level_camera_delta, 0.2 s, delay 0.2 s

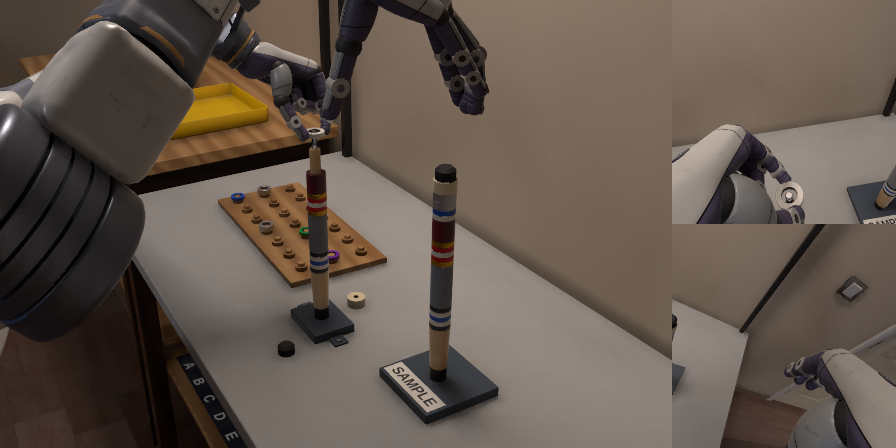R 48 198 639, 0 100 0, 98 0 19, 96, tips 15 -12 123, 21 106 124, 4 106 125, -13 107 122, -28 104 102. L -41 355 1029, 31 87 -39, -79 0 -62, 12, tips 15 -28 125, 15 -64 126, 7 -45 63, -10 -43 55, -22 -42 51. Base. Camera 1424, -1 44 90, 100 3 0

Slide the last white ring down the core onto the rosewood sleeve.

R500500500 L500549500500500500488t502484496i503515495m500500500r500501500l501501501 B500500500
